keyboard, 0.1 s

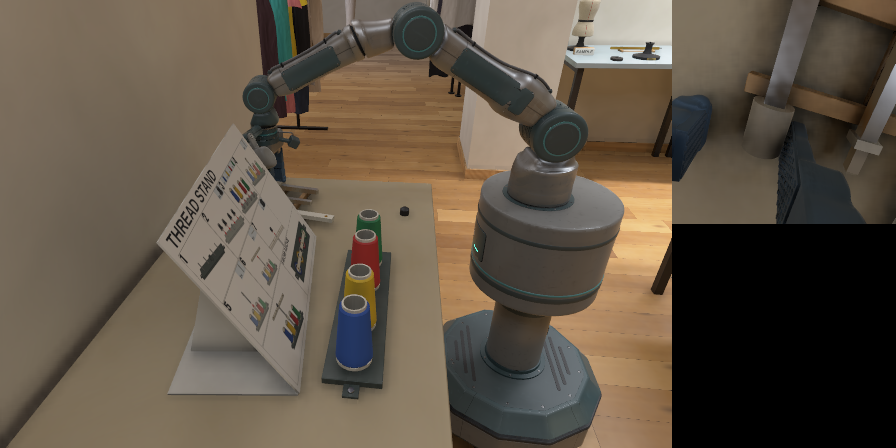R -181 545 1096, 0 100 1, -31 1 -95, 50. Base. Camera 558, -1 51 86, 100 2 0

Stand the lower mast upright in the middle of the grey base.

> x40
